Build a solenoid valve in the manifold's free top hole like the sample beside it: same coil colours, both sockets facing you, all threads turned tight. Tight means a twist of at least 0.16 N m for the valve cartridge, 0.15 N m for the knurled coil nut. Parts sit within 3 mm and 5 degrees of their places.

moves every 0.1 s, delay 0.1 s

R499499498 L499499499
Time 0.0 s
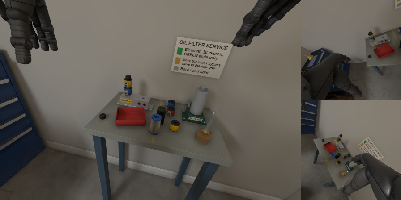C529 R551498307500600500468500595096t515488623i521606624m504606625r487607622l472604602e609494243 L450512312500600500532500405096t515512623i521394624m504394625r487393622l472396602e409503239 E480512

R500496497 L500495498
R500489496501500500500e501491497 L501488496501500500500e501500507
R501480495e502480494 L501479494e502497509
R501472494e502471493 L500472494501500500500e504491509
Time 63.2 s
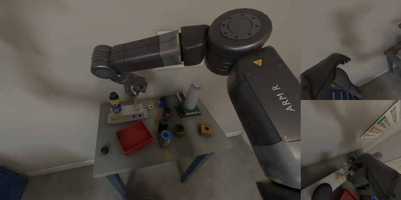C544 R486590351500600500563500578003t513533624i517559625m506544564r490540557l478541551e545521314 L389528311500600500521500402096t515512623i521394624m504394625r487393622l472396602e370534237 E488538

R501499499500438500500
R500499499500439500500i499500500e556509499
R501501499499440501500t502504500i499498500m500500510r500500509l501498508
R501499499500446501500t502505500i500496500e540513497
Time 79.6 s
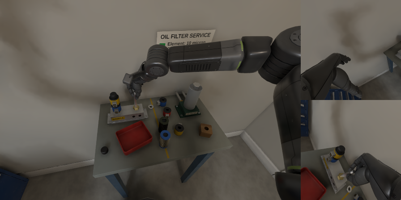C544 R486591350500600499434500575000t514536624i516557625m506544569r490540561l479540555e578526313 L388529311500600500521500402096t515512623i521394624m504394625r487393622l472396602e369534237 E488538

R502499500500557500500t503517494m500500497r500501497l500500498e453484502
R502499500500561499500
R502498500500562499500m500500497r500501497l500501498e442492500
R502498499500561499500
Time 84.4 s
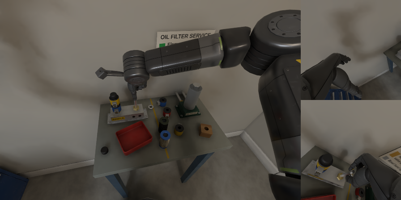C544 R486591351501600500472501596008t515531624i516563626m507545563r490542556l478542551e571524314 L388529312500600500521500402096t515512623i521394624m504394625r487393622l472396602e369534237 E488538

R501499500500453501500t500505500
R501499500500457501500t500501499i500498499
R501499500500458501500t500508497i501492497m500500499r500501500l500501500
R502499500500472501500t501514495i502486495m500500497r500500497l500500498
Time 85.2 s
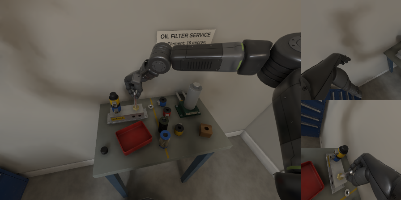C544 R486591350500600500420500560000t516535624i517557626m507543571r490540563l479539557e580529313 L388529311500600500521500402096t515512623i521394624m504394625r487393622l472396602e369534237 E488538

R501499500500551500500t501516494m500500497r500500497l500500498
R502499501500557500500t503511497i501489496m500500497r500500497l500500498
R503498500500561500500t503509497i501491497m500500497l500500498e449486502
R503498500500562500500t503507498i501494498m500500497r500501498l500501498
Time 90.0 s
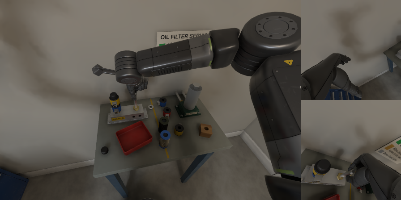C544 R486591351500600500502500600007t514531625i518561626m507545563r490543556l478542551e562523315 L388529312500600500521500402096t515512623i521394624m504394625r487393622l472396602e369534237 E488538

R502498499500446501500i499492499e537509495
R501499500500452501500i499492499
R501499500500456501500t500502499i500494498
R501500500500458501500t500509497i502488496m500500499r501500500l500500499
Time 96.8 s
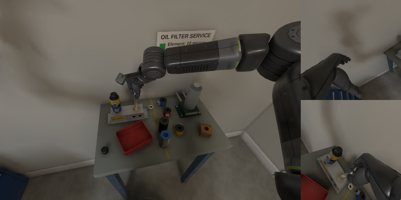C544 R485591350499600499446500584000t512535624i516556626m507544569r490540561l479540555e575524314 L388529312500600500521500402096t515512623i521394624m504394625r487393622l472396602e369534237 E488538

R504499501500561499500m500500497r500501497l500501498e445485500
R504499500501563499500m500500497l500501498
R505499499501563499500
R505499498500562499500t508518494i503484493m500501498r500501499l500501499e445506498
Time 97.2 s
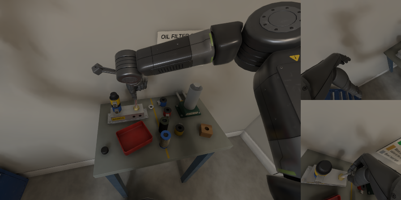C544 R485591351499600499521501598000t509535624i516554626m507544565r490541557l478541552e556519313 L388529311500600500521500402096t515512623i521394624m504394625r487393622l472396602e370534237 E488538

R506498497499557499500
R505498496499549498500t507516495i502489495
R505498494499523498500t498504499i500497499
R504498493500494499500t492495501i499503501m500499501r500499500l500499500
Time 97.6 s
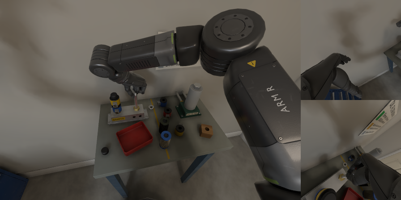C544 R486591351499600500583501556000t517540623i517550624m507545563r490542557l478542551e539523313 L389529311500600500521500402096t515512623i521394624m504394625r487393622l472396602e370534236 E488538

R504498493500467499500t492494501i499504501
R505498494500453499500t493495500i499504501e534488501
R505498495499447499500t496497499i499504500e542488500
R504499496499446499500t499495500i499506500m500500501r500500501l501500501e546495501
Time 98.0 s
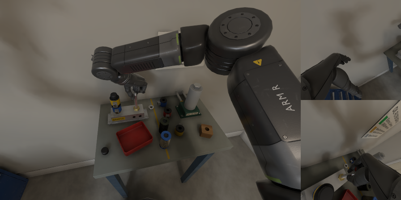C544 R486591351499600501563500578001t510533625i517555626m507544564r490541557l478541551e545520313 L389529311500600500521500402096t515512623i521394624m504394625r487393622l472396602e370534236 E488538

R501499498500453500500t503491500i499512499m500499505r500499502e540500501
R500500499500464500500t504491500i499514498m500500504r500500505l501499505
R500499499500478500500t504495500i499511499r500500504l500499504
Rt503499500i500503500m500500502r500500503
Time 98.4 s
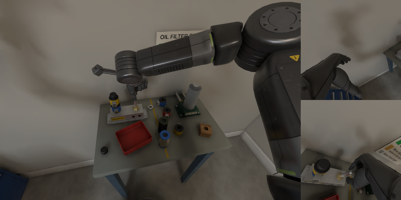C544 R486591351500600500505500600015t512525624i515567625m507543568r491540559l479540553e560519314 L388529312500600500521500402096t515512623i521394624m504394625r487393622l472396602e369534237 E488538

R501499499m499500506r499501504l500500502
Ri500498501r500500504
Rm500500503l500500502
Rm500500501r500500502l500500502
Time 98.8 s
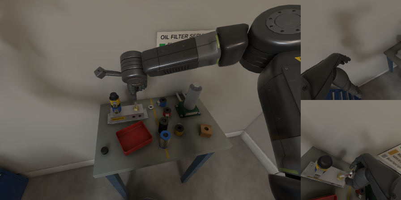C544 R486591351500600500497500600018t514524624i515571625m506543573r490540564l478540557e562520314 L388529312500600500521500402096t515512623i521394624m504394625r487393622l472396602e369534237 E488538

Rt501498500i500501500m500500501
R501499499500501502500
R501500499500502504500
R503501499501504508500t500499500l501499501
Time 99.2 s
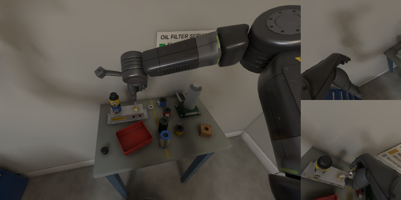C544 R486591351499600500498500600020t515523624i515571626m506543574r490540566l478540559e563520314 L388529312500600500521500402096t515512623i521394624m504394625r487393622l472396602e369534237 E488538

R504502499501506513500
R505503499502508516500
R505504499502509517500e520509500
R504505498501509518500
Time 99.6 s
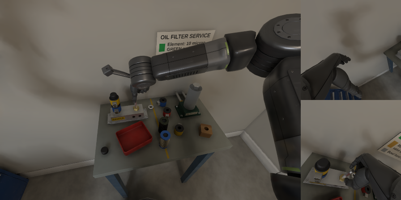C544 R486592351482598503507499600020t515522624i515571626m506543574r490540566l479539560e568523314 L388529312500600500521500402096t515512623i521394624m504394625r487393622l472396602e369534237 E488538

R504505498501509517500
R503509499501508515500
R503515499501506511500
R502523499501503506500
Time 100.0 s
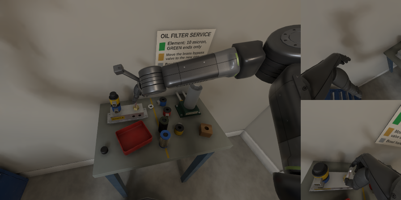C545 R486594350462592507519500598020t515522624i515571626m506543574r490540566l479539560e575527314 L388528311500600500521500402096t515512623i521394624m504394625r487393622l472396602e369534237 E488538

R502527499e498516505
R501527499500500501500e495515505
R501523499e496514504
R502518499e497511503
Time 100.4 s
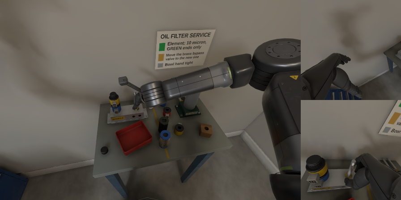C545 R486606350458591508520500598020t515522624i515571626m506543574r490540566l479539560e576535316 L388528311500600500521500402096t515512623i521394624m504394625r487393622l472396602e369534237 E488538

R501510500
R501506499
R501502500
hold
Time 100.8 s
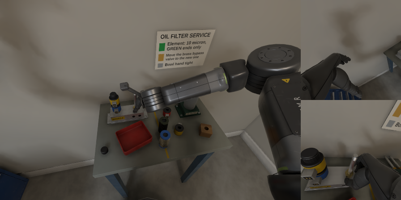C544 R486609350458590508520500598020t515522624i515571625m506543574r490540566l479539560e575537317 L388529311500600500521500402096t515512623i521394624m504394625r487393622l472396602e369534237 E488538

hold
R501500499i500501500
R501499499t500503500i500497500
Rt500505500i500495500
hold
Rt500504500i500495500
Rt500504500i500495500
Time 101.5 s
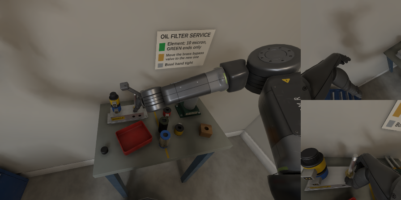C544 R486609350458590508520500598015t516526624i515568626m506543574r490540566l479539560e575537317 L388529312500600500521500402096t515512623i521394624m504394625r487393622l472396602e369534237 E488538

Ri500497500
Rt500506499i501492498m500500499
Rt501519494i503480493m500500497r500500497l500500498
Rt503530488i505470487
Rt502524491i504475490m500500497r500500497l501500497
R501499499500501500500t501515496i502484495m500500497r500500497l501501497
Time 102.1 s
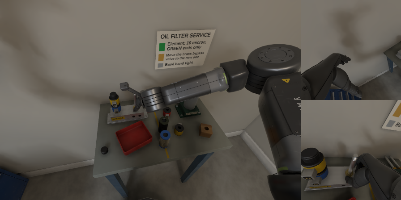C544 R486609350458590508520500598010t515529624i515565625m506543572r490540564l479539558e575537317 L388529311500600500521500402096t515512623i521394624m504394625r487393622l472396602e369534237 E488538

R501499499500505500500t501516495i502482494m500500497r500500497
R501500499500509500500t501513496i501485495m500500497r500500497l500500498
R501500498500512500500m500500497r500500497l500500498
R501500498500513500500t503517495i503482494m500500497l500500498
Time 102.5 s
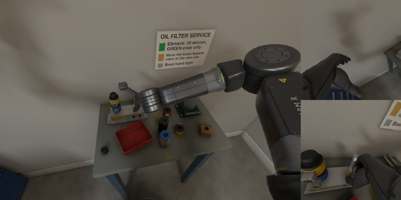C544 R486609350459590511527500596011t514528624i515565625m506544568r490540560l479539555e573538318 L388529311500600500521500402096t515512623i521394624m504394625r487393622l472396602e369534237 E488538

R501500498500514500500t504521493i503479492m500500497r500501497l500501498
R501500498500514500500t505524492i503476490m500500497l500501498
R501500498500514500500t506527490i504473488e483501503
R502500498500513500500t507529489i506470487m500501498r499501499l500501499
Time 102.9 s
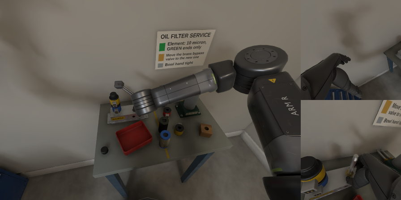C544 R486609350461590518544501590010t513529623i515565625m506544564r490541557l479540552e568539319 L388529311500600500521500402096t515512623i521394624m504394625r487393622l472396602e369534237 E488538

R502500498501510499500t508530488i506468486l500501499
R501500499501506499500m500501499r500501499
R502500498500504499500i506469486r500501499
R502500499500504500500
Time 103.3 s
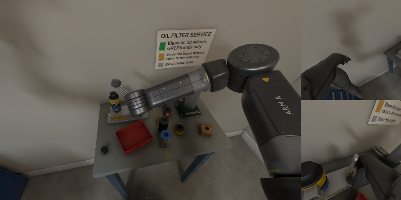C545 R486609350464591523554500584010t512530623i515565625m506545563r490542556l478541551e563538319 L388528311500600500521500402096t515512623i521394624m504394625r487393622l472396602e370534237 E488538

R502500499500505500500
R503500498500505500500
R502501498500504500500t510530488
R502501498500504500500
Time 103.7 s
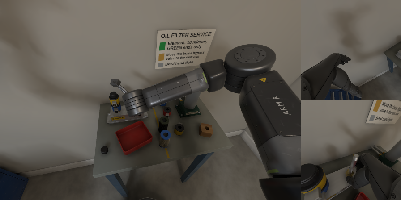C545 R486609350465591524558500582010t512530623i515565625m506545563r490542556l478541551e562539319 L388528311500600500521500402096t515512623i521394624m504394625r487393622l472396602e370534237 E488538

R502500498500505500500
R502500498500505500500
R502500498500504500500
R502500498500504500500
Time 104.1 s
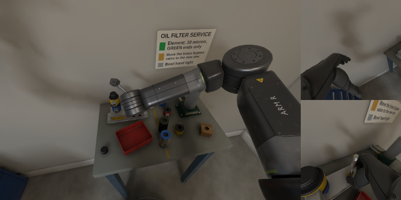C545 R486609350466590526562501579010t512530623i515565625m506545563r490542556l478541551e561539319 L388528311500600500521500402096t515512623i521394624m504394625r487393622l472396602e369534237 E488538

R502500498500504499500
R502500498500505499500
R502500498500505500500t511530488e493499500
R502500498500505500500e494499500
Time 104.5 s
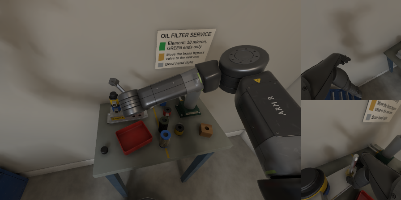C545 R486609350468590528565500576010t512530623i515565625m506545563r490542556l478541551e559539320 L388528311500600500521500402096t515512623i521394624m504394625r487393622l472396602e369534237 E488538

R502500498500504500500e494500500
R502500498500505500500e493501500
R502500498500507500500
R502500498500509500500
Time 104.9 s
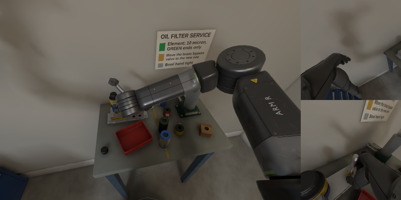C544 R486609350469590529569500573011t513529623i515565625m506545563r490542556l478541551e557540320 L388529311500600500521500402096t515512623i521394624m504394625r487393622l472396602e369534237 E488538

R501500498500511499500
R501499499500498500500t512530487
hold
hold
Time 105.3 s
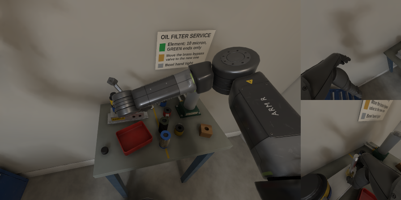C544 R486609350470590530571500571010t512530623i515565625m506545563r490542556l478541551e555541320 L388529311500600500521500402096t515512623i521394624m504394625r487393622l472396602e370534237 E488538

hold
hold
Rt508520494i503479493
Rt502505499i501495499
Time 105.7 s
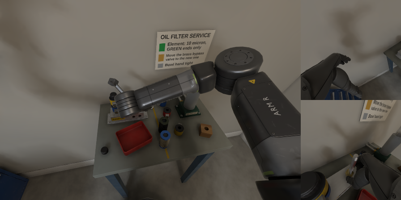C544 R486609350469590530570500572010t513530623i515565625m506545563r490542556l478541551e557540320 L388529311500600500521500402096t515512623i521394624m504394625r487393622l472396602e369534237 E488538

Rt500499500i500501500
Rt500499500i500501500
Rt501498500i500501500
Rt501497500i500501500
Rt501492500i500506499m500499503r500499502l500499501
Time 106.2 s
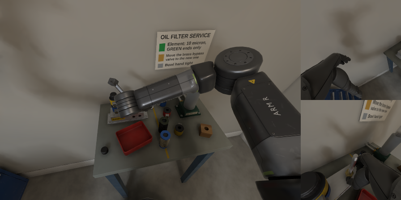C544 R486609350469590530570500571015t513527623i515569626m506545563r490542556l478541551e556540320 L388529312500600500521500402096t515512623i521394624m504394625r487393622l472396602e369534237 E488538

Rt502490500i500508499m500499507r500497503l501497503
Rt502494501i500506500m500499508r500498506l501498505
Ri500502500m500499507l500499503
R501498500i500499500m500500505r500500503l500500502
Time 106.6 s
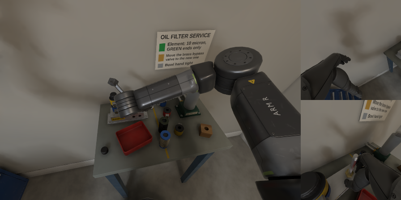C544 R486609350469590530570500571026t515518624i515576625m506543570r490540561l479539555e556540320 L388529312500600500521500402096t515512623i521394624m504394625r487393622l472396602e369534237 E488538

R501496500r500500502l500501503
R501491500r500500502
R502482499m500500501r500500502
R501473499r500500502l500500502e503484497
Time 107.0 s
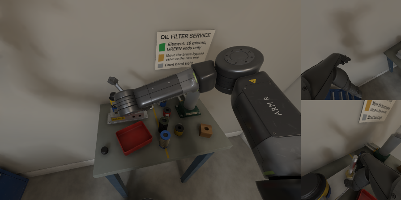C544 R486608350469590530570500571025t515519624i515575625m506543574r490540564l478540558e556540320 L388529312500600500521500402096t515512623i521394624m504394625r487393622l472396602e369534237 E488538

R501465499r500500502e504480496
R501462499e505478495
R502460499l501499500e506477494
R503460501
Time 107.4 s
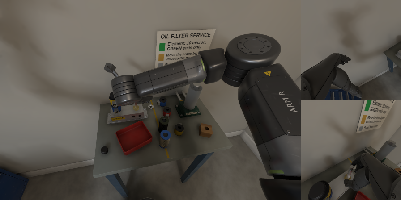C544 R486592350469590530570500571025t515519624i515575625m506543574r490540566l478539559e559531318 L388529312500600500521500402096t515512623i521394624m504394625r487393622l472396602e369534237 E488538

R508463504
R515469507
R522477511
R524485512
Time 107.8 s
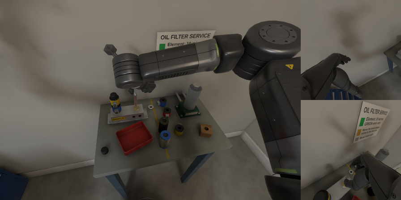C544 R490581352469590530570500571025t515519624i515575625m506543574r490540566l479539559e563526316 L388529312500600500521500402096t515512623i521394624m504394625r487393622l472396602e369534237 E488538

R519492509
R511496505
hold
hold
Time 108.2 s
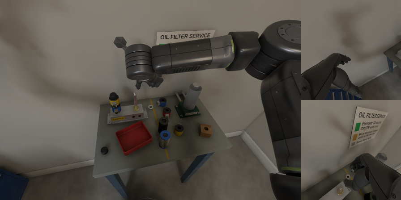C544 R496578356469590530570500571025t515519624i515575625m506543574r490540566l479539559e570525315 L388529312500600500521500402096t515512623i521394624m504394625r487393622l472396602e369534237 E488538

hold
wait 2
Rt500499500i500502501m500500502
Rt500491502i502511502m499502516
Rt500480501i504521501m498514536
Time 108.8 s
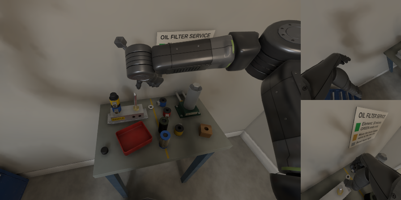C544 R496578356469590530570500571025t515519624i515575625m506543574r490540566l479539559e570525315 L388529312500600500521500402096t515512623i521394624m504394625r487393622l472396602e369534237 E488538

Rt500473499i507526499m499545547
Rt500478497i506518498m501559534
Ri505511497m502544514
Rm501525501
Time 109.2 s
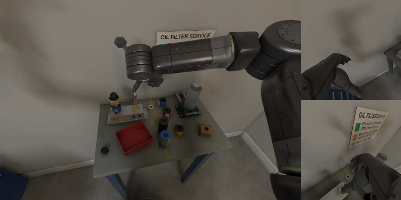C544 R496579356469590530570500571084t515493624i521602625m505581624r490540566l479539559e570525315 L388529312500600500521500402096t515512623i521394624m504394625r487393622l472396602e369534237 E488538

hold
Rt501500500i501500500m500499500
Rt500506501i500495500m500490500
R503499500499499499500t500511501i500491500m500488500
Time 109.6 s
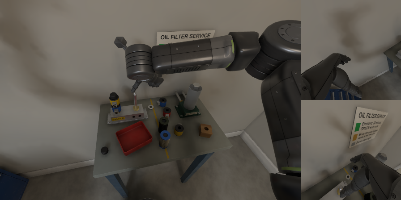C544 R496579356469590530570500571096t515488623i524602626m506605625r490540566l479539559e570525315 L388529312500600500521500402096t515512623i521394624m504394625r487393622l472396602e369534237 E488538

R505502502497498497500t500515501m500488500
R509505505495497494500t500513500i500496498m500488500
R512509508493495490500t500512500i500494499m500489500e500500500
R516511511491494488500t500505500i500490500m500495500e500500500
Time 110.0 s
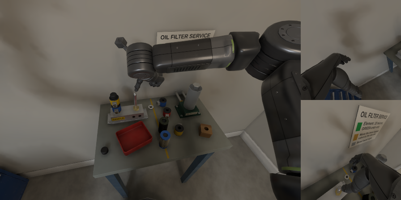C544 R497580357472593526568500573072t515503624i523592626m506589625r490540566l479539559e570526315 L388529312500600500521500402096t515512623i521394624m504394625r487393622l472396602e369534237 E488538

R517512511489493486500t500505500i500491500m500496500e498499500
R518514512488492486500t500504500i500496500
R519516512490491487500t500501500i500501500m500499500
R522518514492491489500t500509499i500497499m500495499r500501499l500500499
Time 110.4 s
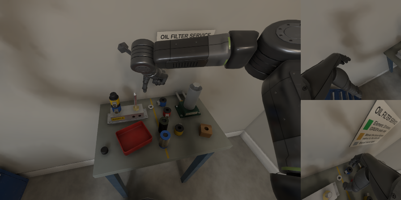C544 R504585360488599510561499579057t515510624i523582626m506582625r490540566l479539559e570525315 L388529311500600500521500402096t515512623i521394624m504394625r487393622l472396602e369534237 E488538

R527522516494489491500t499500500i500500499m500499500r500500501l500500501
R532526517496488495500t499500500i500499500m500501500r500500501
R531529515499488498500t500497500m500502500r500500501l500500501
R525528512500490500500e522512497
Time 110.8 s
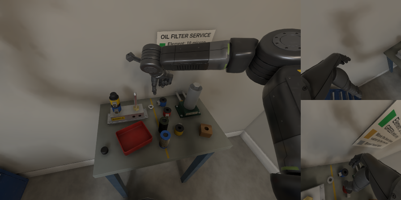C544 R514594366500600500549500587053t515513624i523582625m506580625r490540566l479539560e575530315 L388529311500600500521500402096t515512623i521394624m504394625r487393622l472396602e369534237 E488538

R516523508500493500500i500499500e512511499
R508515504e506508500
R503508501e500504501
R501503499501500500500e498501501
